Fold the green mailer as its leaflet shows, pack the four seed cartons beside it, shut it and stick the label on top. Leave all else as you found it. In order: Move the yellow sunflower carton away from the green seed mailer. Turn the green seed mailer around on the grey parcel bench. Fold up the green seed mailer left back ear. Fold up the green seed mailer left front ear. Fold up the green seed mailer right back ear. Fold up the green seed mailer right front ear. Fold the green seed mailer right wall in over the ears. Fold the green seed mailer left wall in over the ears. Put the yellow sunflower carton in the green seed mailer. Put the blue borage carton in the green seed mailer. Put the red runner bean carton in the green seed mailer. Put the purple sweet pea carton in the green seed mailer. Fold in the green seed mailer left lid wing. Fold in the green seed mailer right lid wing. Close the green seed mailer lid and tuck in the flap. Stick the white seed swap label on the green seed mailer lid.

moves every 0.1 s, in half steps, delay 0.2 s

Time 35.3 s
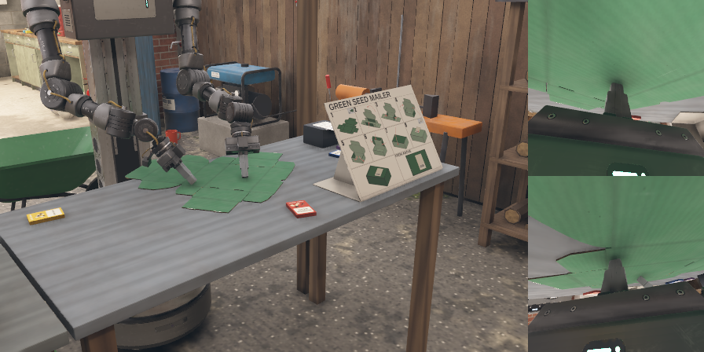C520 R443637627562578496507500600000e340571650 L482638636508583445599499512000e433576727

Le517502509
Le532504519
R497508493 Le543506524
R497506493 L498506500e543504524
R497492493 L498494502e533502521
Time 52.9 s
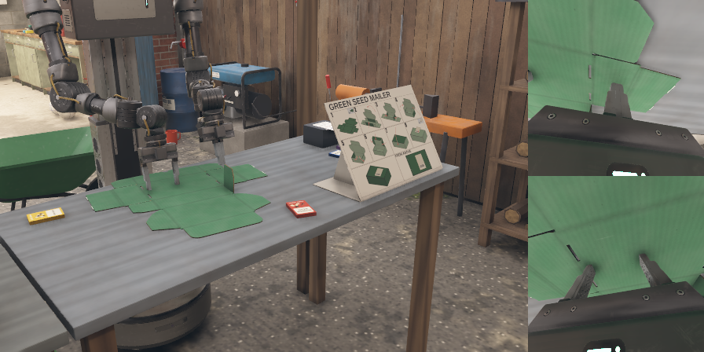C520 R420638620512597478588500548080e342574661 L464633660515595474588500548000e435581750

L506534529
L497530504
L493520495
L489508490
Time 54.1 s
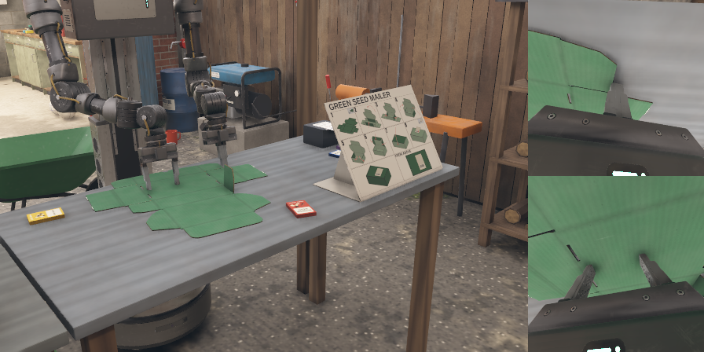C520 R420638620512597478588500548080e342574661 L463639670514597480587498549000e434581755

L482460485497502506500
L473458480
L463458474497500506500
L452466469497500506500
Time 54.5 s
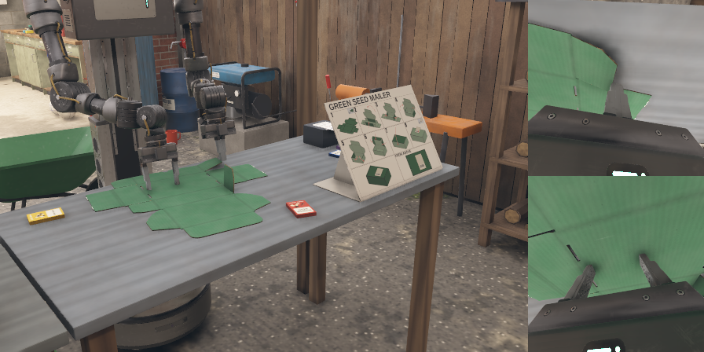C520 R420638620512597478588500548080e342574661 L462633669513597479587499549000e434581755

L445480464
L439498461497502506500
L445506462
L444516466
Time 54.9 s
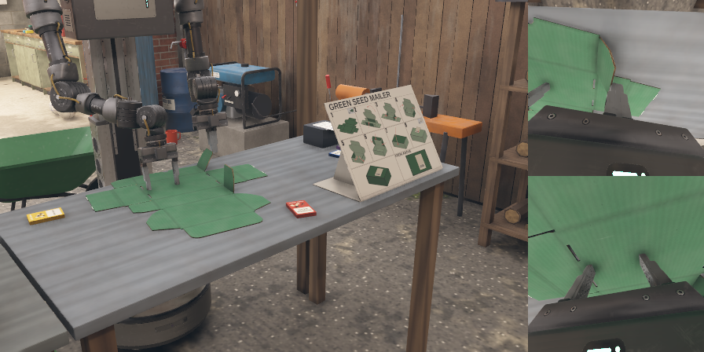C520 R420638620512597478588500548080e342574661 L454625665510597478588501548000e436581752

L448524468
L457536474
R502522502 L465544479
L476546484500500502500
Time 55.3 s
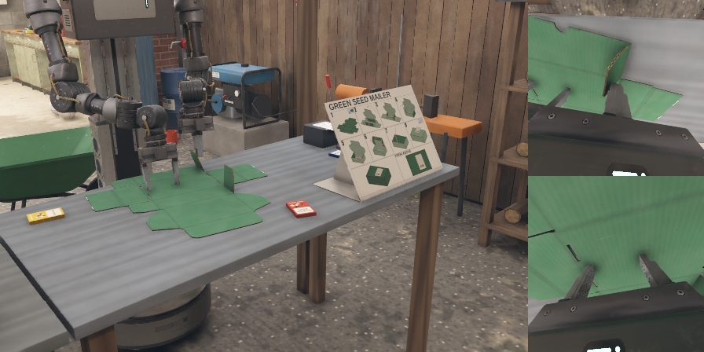C520 R420638620512597478588500548080e342574661 L442627658509597477588503548000e436581748

R500522502 L484540488
L493526493
L501510494
L514494484
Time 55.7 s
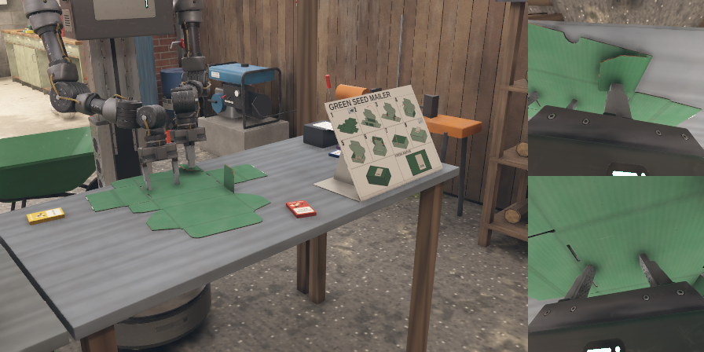C520 R420638620512597478588500548080e342574661 L436636655509597477588504548000e432580745

L527480470502500498540
L542472449503500496540
L552472435503500496540
L550480433503500496540
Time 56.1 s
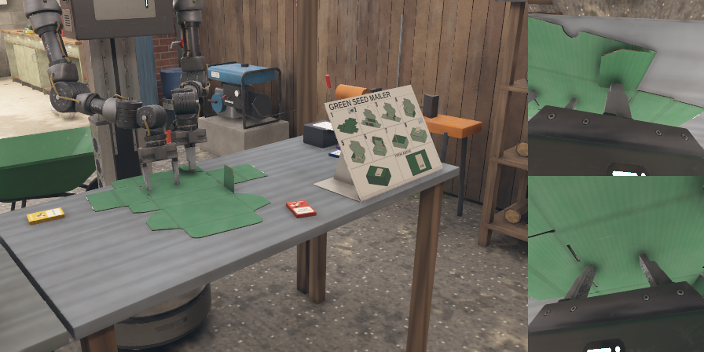C520 R420638620512597478588500548080e342574661 L439634652509597478588503548000e434579739

L541490441503500496535
L525498465
L512500486
hold
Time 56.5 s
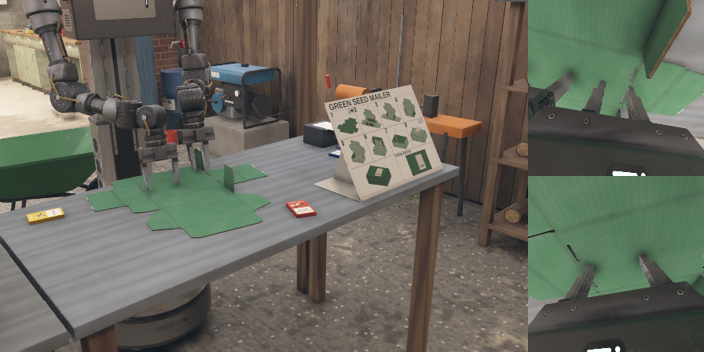C520 R420638620512597478588500548080e342574661 L447630641512597479588500548044e436576729

hold
hold
hold
R500500502 L502504498500500500530
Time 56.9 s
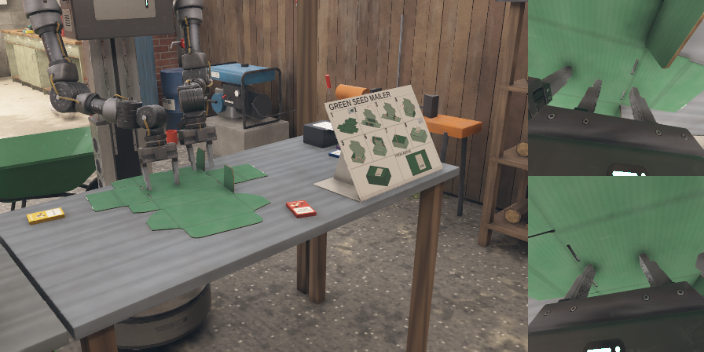C520 R420638620512597478588500548080e342574661 L448630639512597479588500548050e436576728

R496480497500500502460 L501504494
R484464473498500500460 L487508480
R466458444494500497460 L468514467
R449466418492500497460 L466530469
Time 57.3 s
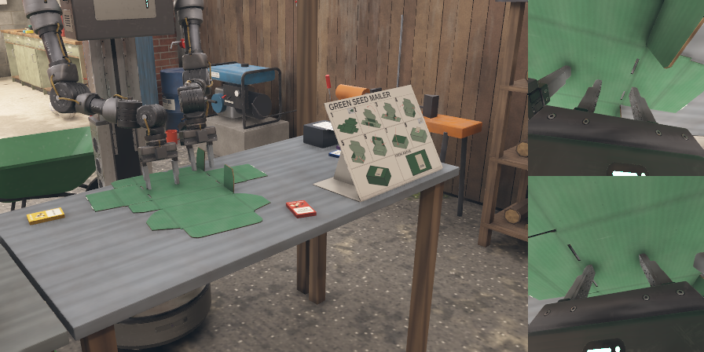C520 R419636619511597478588501548072e341575661 L449631638512597479588500548058e436576726

R442474401492500497460 L477540478
R447490391493500495465 L490536488
R450504388491500495500 L499526496
R455512394490500497500 L502522500
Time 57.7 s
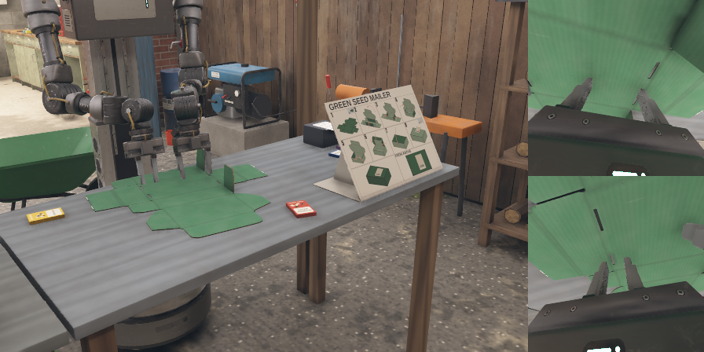C520 R411630606513596475588501548021e336575658 L443636633512597479588499548080e434574722

R454514400490500497500e481482451 L502524502500498500500
R464514416492500497500
R473514435 L502524502
R489508464
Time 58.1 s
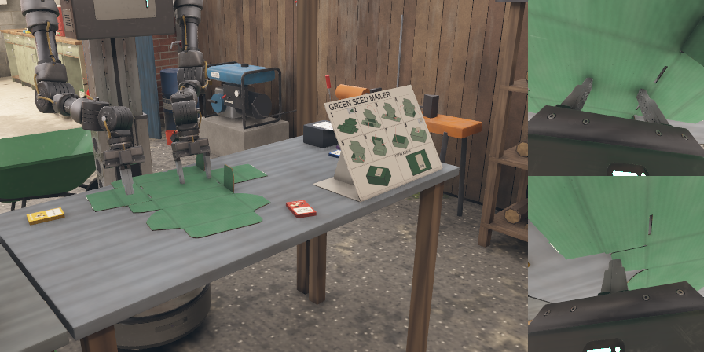C520 R401631585516594469588501548000e333572650 L443638632512597478588500548080e433573720

R496504485498500500500
hold
hold
hold
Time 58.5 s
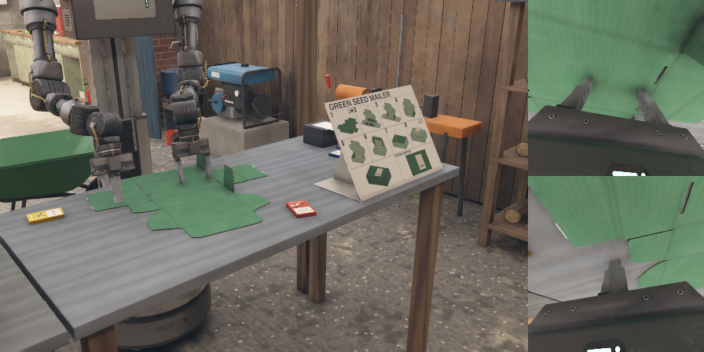C520 R397633577517593466587502548000e331570646 L443638632512597478588500548080e433573720

hold
hold
R503506494
R503508492
hold
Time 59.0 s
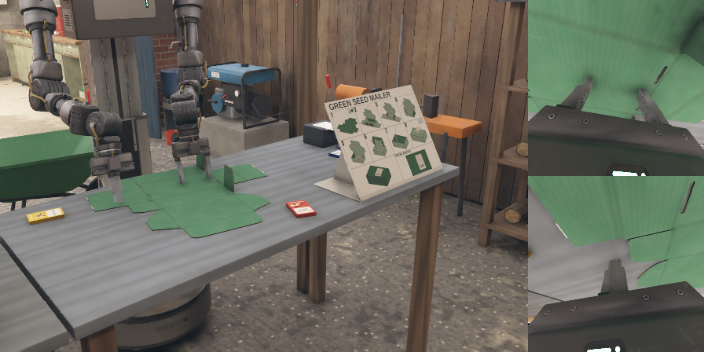C520 R397633577517593466588502548000e331570646 L443638632512597478588500548080e433573720

hold
hold
R504514499502498500500
R506526499
R508528499
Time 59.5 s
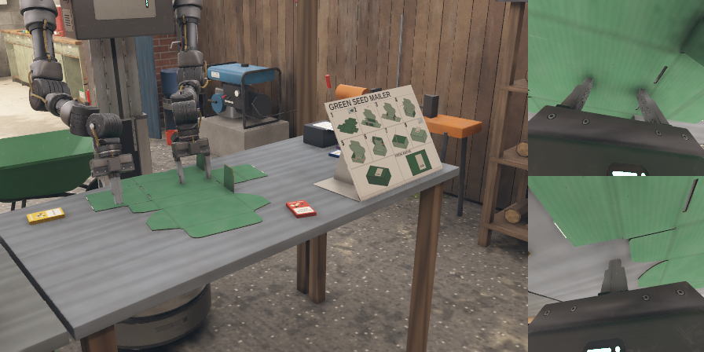C520 R397633576517593466588502548000e332570645 L443638632512597478588500548080e433573720

R506524499
R508518501
R510514503
R516508504
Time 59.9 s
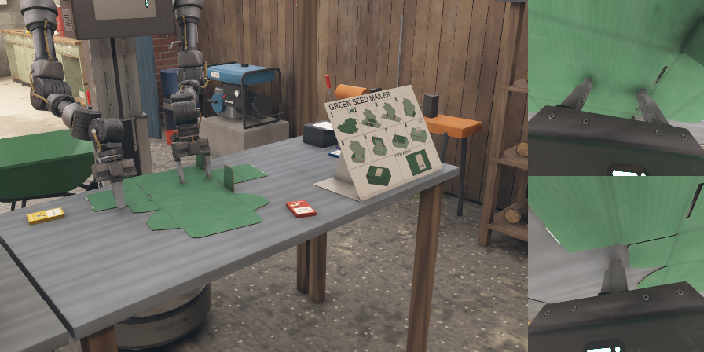C520 R399638577517593467587501549000e333570645 L443638632512597478588500548080e433573720

R517506507
R519504507
R521504507
R518502505
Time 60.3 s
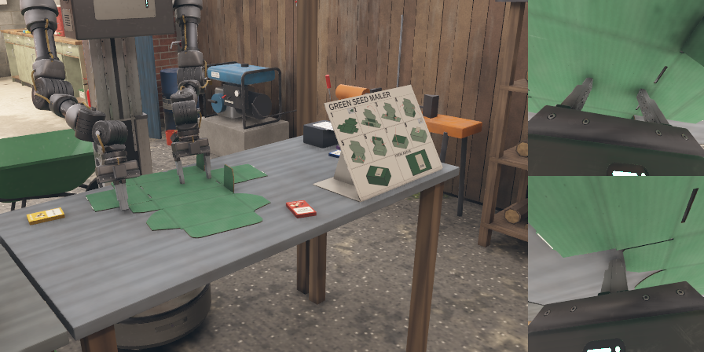C520 R401639578517593467587502549000e335569645 L443638632512597478588500548080e433573720

R516498504
R514488504 L500524502
R516476504503498496500
R519466507 L501524504
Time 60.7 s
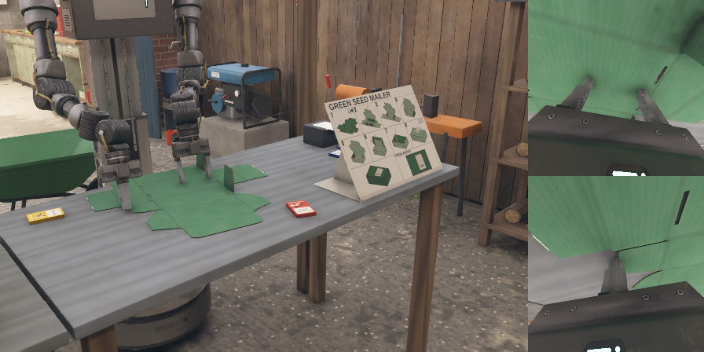C520 R402639579516593466587503548000e336569645 L443638632512597478588500548080e433573720

R525460510503498494500
R532460515
R540460520503500494500
R551468526
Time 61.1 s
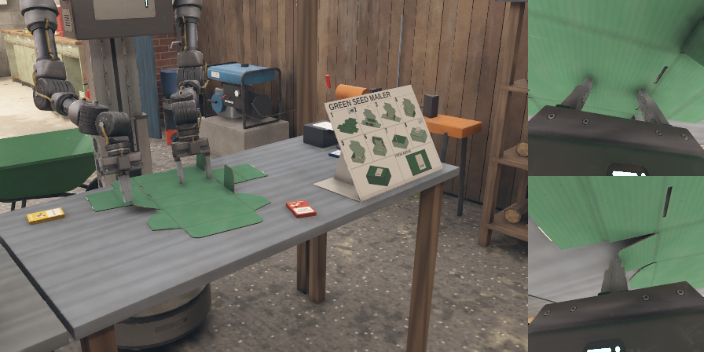C520 R403632579517593467587501549000e335570646 L443638632512597478587500548080e433573720

R560482531505498495500
R564500534 L500524502504500501500
R560506529503500496500
R556516528
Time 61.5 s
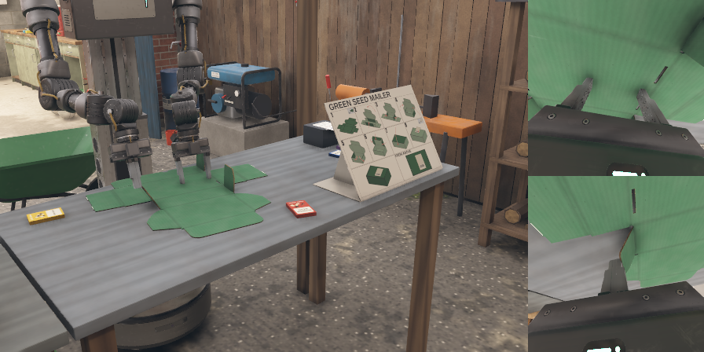C520 R412625584520593468587498549000e340570648 L443638632512597478587500549080e433573720

R553526526
R547538525
R540544520
R527546512
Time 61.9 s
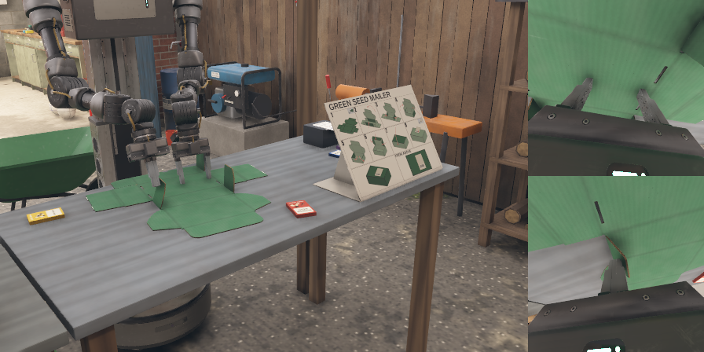C520 R423627590521593469587496549000e346568649 L443638632512597478587500549080e433573720

R517542507
R508528501
R504514499
hold
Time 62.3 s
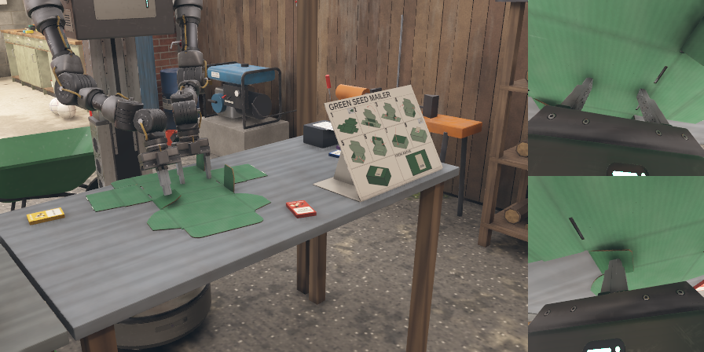C520 R429636594521593469587496549000e353566649 L443638632512597478587500549080e433573720

hold
R490494515502500502500
R475484533504500503500
R452476554505500505500
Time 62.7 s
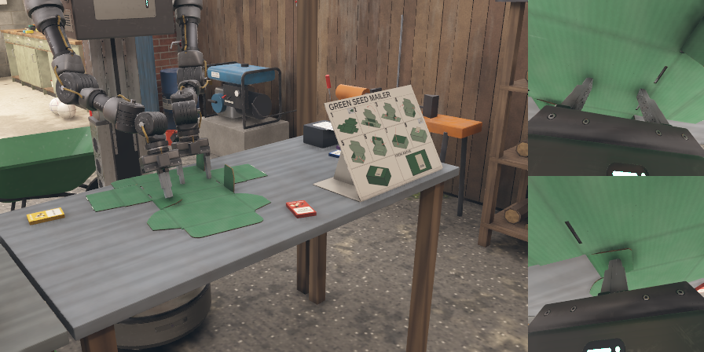C520 R429636594521593469587496549000e352567649 L443638632512597478587500549080e433573720

R434474561505500505500
R413484558505500507500
R398494548505500507500
R387506538507500507500
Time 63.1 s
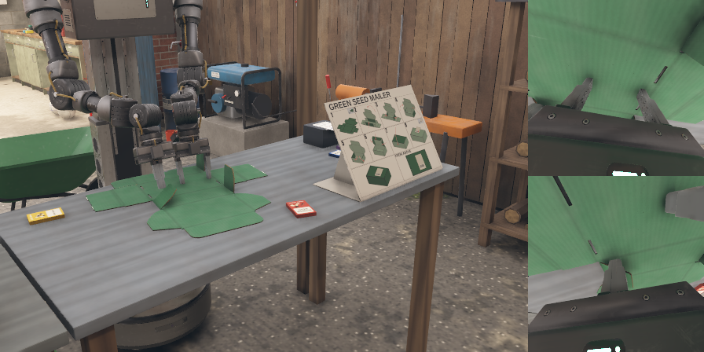C520 R419631605519594472587497549000e338574658 L443638632512597478587500549080e433573720

R382512531507500507500
R381516529505500507500
R383516527505500507500
R389516526505500509500
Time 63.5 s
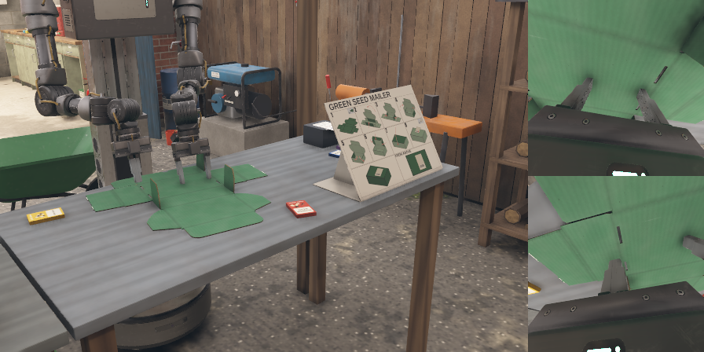C520 R397631613515596475587499549000e321580669 L443638632512597478587500549080e433573720

R403518524505500507500
R437528517
R470536510
R497530504502500502500
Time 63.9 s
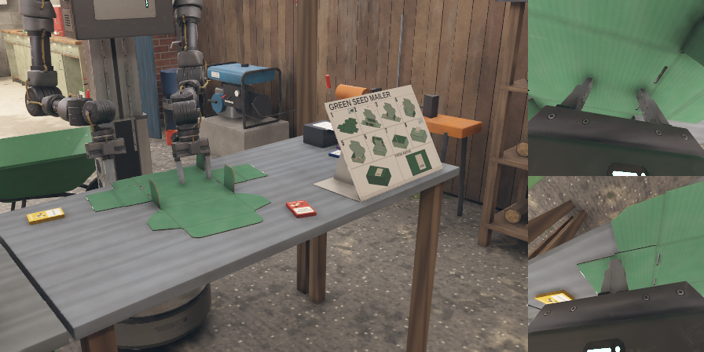C520 R376634619512597478587501549000e310581681 L443638632512597478587500549080e433573720

R508518503
R516508504
R517504507
R519502507
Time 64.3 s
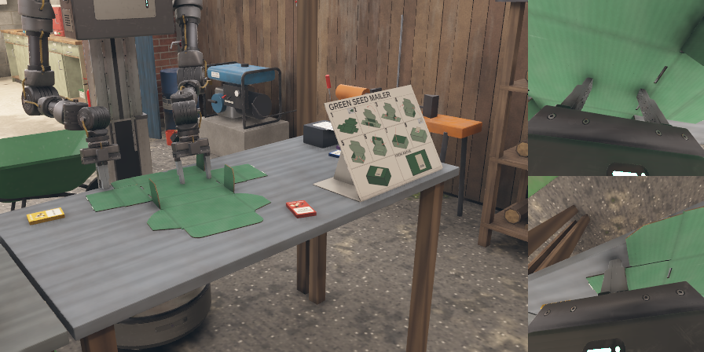C520 R375639621511597479587501549000e308580680 L443638632512597479587500549080e433573720

R519502507
R516500504
R514496502
R512486502
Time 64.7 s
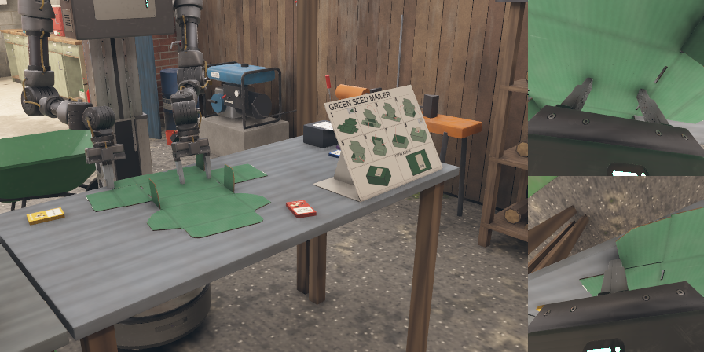C520 R378639622510597478587502549000e309580678 L443638632512597479587500549080e433573720

R512474502
R518466505503500496500 L499524504
R523460507503500494500
R532458513
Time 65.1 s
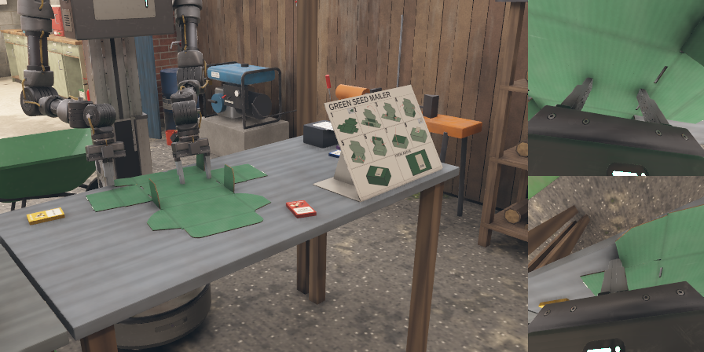C520 R378636623510597478587502549000e309580678 L443638632512597479587500549080e433573720

R540460518503498494500
R551468524503498494500
R560478529503500494500
R566496532503500494500
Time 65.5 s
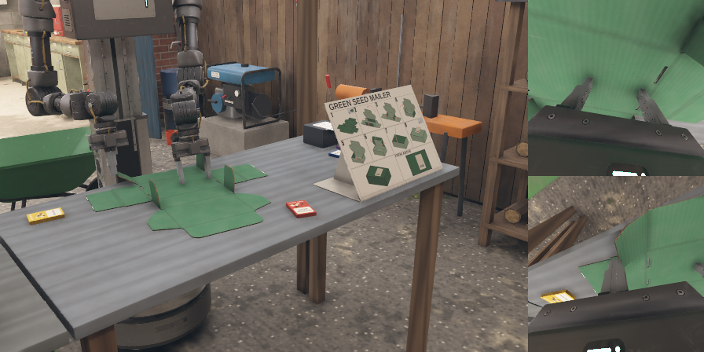C520 R381628625511597479587500549000e313581680 L443638632512597478587500549080e433573720

R560506529
R556516528
R553526528
R547536523
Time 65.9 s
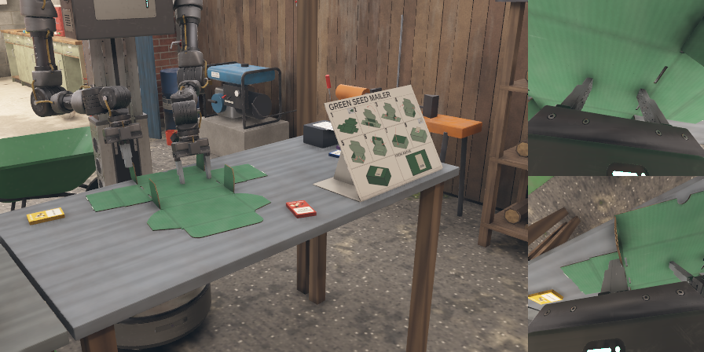C520 R393625631514597480587497549000e318581678 L443638632512597478587500549080e433573720

R540544518
R529546512
R517540507
R508526503
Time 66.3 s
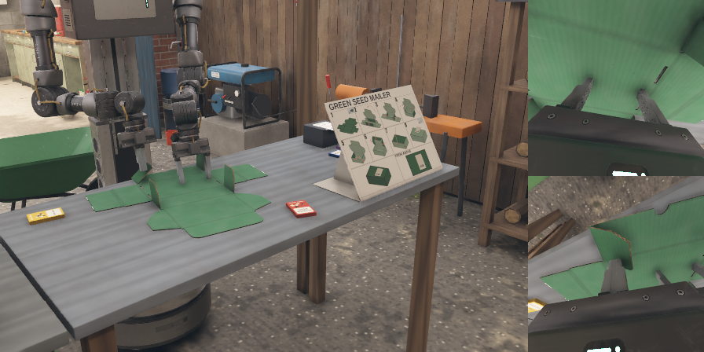C520 R402631636514597480587497549000e321580673 L443638632512597478587500549080e433573720

R501512504 L499522504
R485494518502500498500 L500502502
R473480532505500497500 L500484502
R476482529503500496500 L500480502e519502507
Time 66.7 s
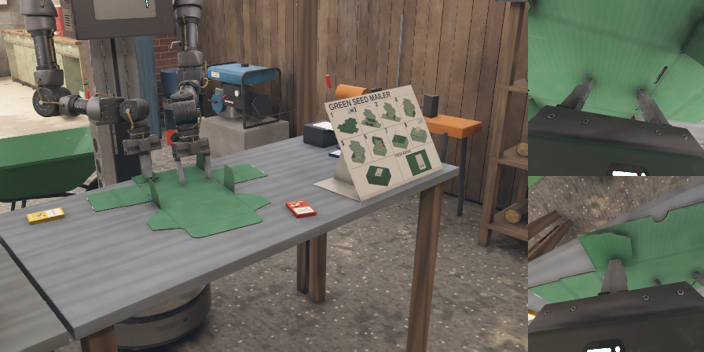C520 R404636638515597481587497549000e321580672 L443638632512597478587500549080e433573720

Le525500506
Le526498504
R497500504 L502500500500500500518e522498501
R470488528503500496500 L493490493e513496496
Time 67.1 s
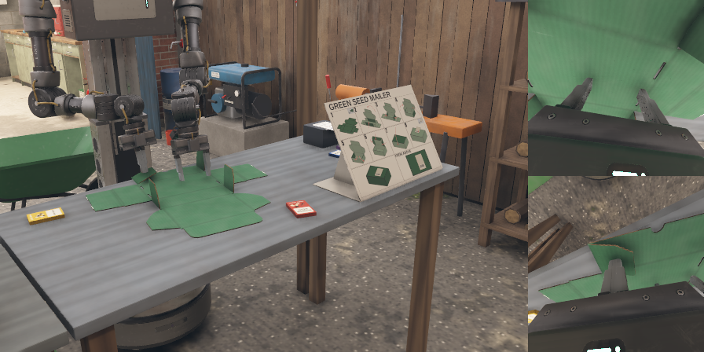C520 R400634642517597482587494549000e317581675 L443636633513597479587499549080e437573721

R434476553505500493500 L480480487e504494488
R419486545505500493500 L459480478e491490476
R425506515503500492500 L445490474e482488469
R454514495 L453508477e482488471
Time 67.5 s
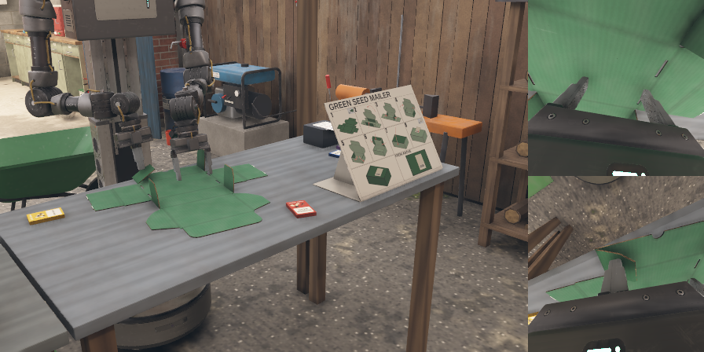C520 R395631647519597483587491549000e310581680 L442634631513597479587499549098e438573720

R483510493502500498500 L472520482
L489526492
L496524497500500502500
L500518502
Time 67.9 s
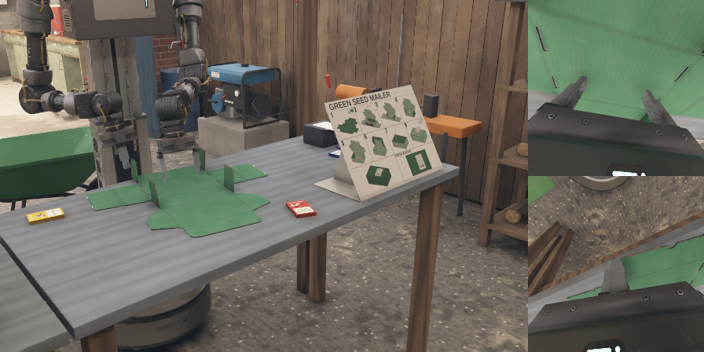C520 R385632649522596485586487549000e303580691 L433634627513597479587499549098e435570715

L498516502
L500518500
L500524498
L502524500
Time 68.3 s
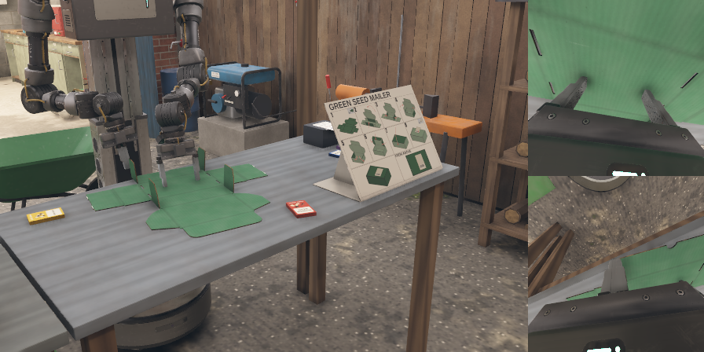C520 R385632649522596486587487549000e303580691 L432638627512597479587499549098e435570714

hold
hold
hold
hold
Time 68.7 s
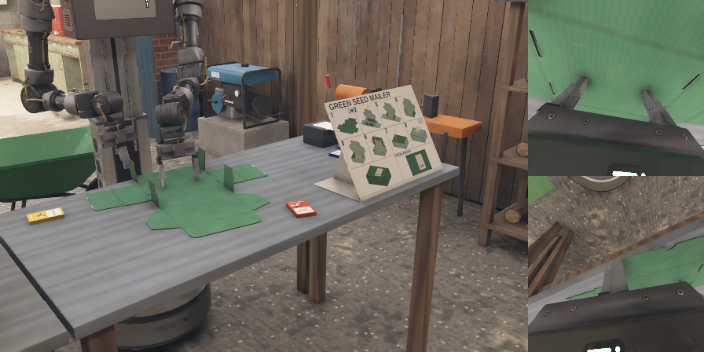C520 R385632649522596485586487549000e303580691 L432638627512597479587500549097e434570713

hold
L502524500
R501500496
hold
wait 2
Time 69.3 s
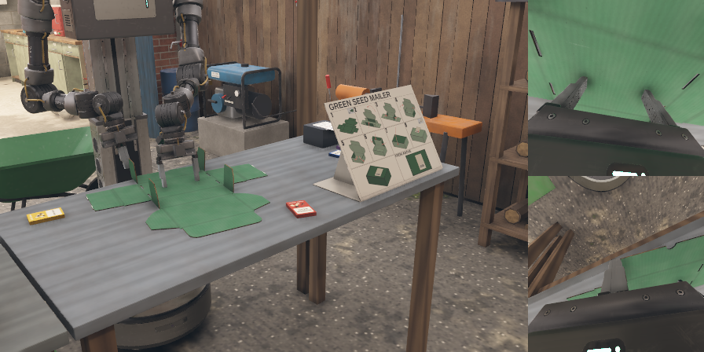C520 R385632649522596485586487549000e303580691 L432638627512597479587500549097e434570713

R505502497500502500500 L503528505
R508502497 L503530507500502500500
R511502494
R510500489
R511494483
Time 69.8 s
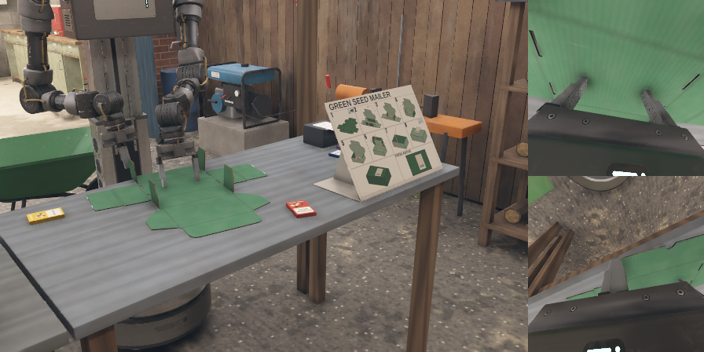C520 R386632649522596485587487548000e303580690 L432638627512597478587500549097e435570714

R511486481 L503532507
R511480479
R513476480
R518470472 L503532507504502501500
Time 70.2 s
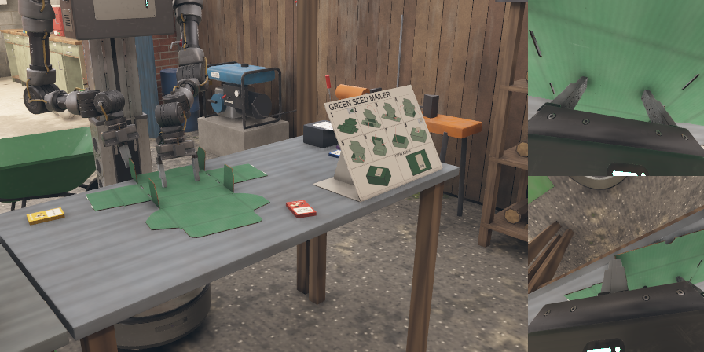C520 R387630647522596485587487548000e306581690 L432638627512597478587500549097e435570714

R521466467
R527466455
R530470446
R535478438
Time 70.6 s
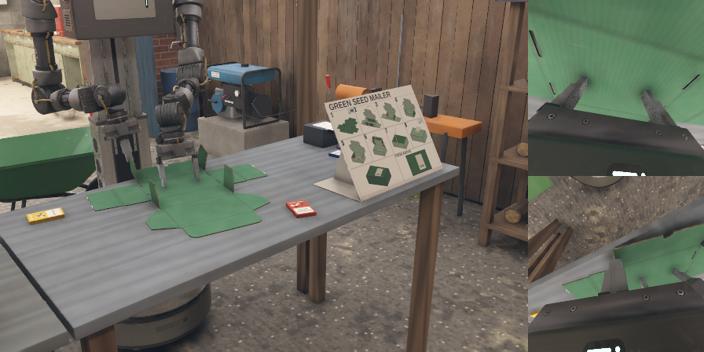C520 R390624644522596485587487548000e312581692 L432638627513597478587500549097e435570714

R535488438
R535500440
R533508440
R530512448
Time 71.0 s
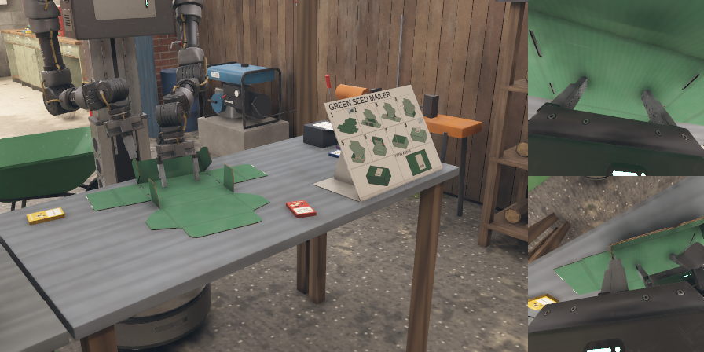C520 R396619633522596485587487548000e323581689 L432638627512597478587500549097e435570714

R524514457
R516514472
R511512479
R516496474498502500500
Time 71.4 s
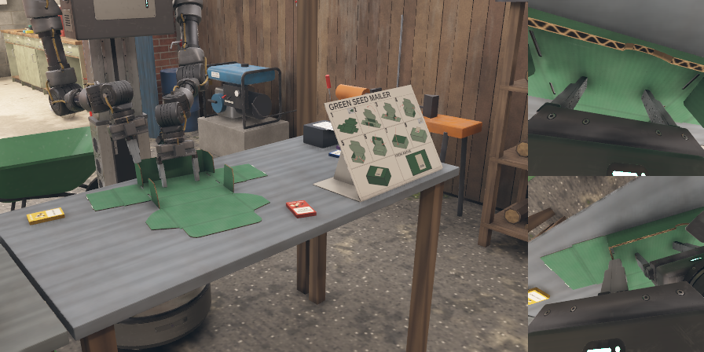C520 R401620625522596485587487548000e330581683 L432638627512597478587500549097e435570714

R525478455494502497500
R539468425491502495500
R549472400489502494500
R555484383487502494500
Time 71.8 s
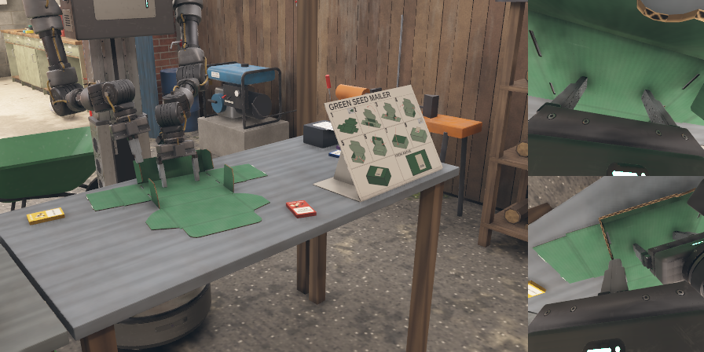C520 R405616617524595482587487547000e335579676 L432638627512597478587500549097e435570714

R559500375487502492500e540468407
R561516375487502492500
R562526380487502492500
R563544390487500492500
